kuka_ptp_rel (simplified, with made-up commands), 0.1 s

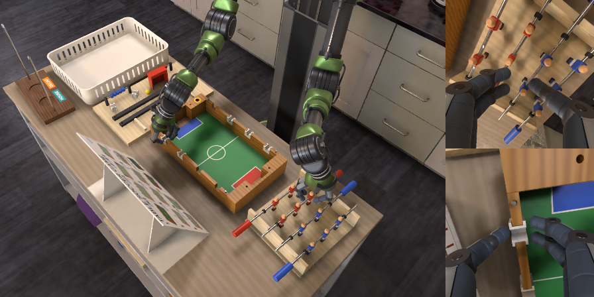R joints -22 34 53 -24 -57 -150, 680 -39 935, -7 -14 -99, -100 6 6, 26, tips 0 -22 145, 12 21 146, -12 21 147. L joints 28 28 78 -36 -103 -104, 537 524 1021, -1 -10 -99, -41 91 -9, 23, tips 0 21 145, 12 -20 147, -12 -20 147. Torso joints 763. Base. Camera 1176 781 2056, -43 -44 -78, -72 69 1

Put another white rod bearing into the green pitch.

R: PTP_REL {A1 0.24, A2 -0.33, A3 2.18, A4 0.56, A5 -1.60, A6 -1.12}
R: GRIP(26.3)
L: GRIP(23.7)
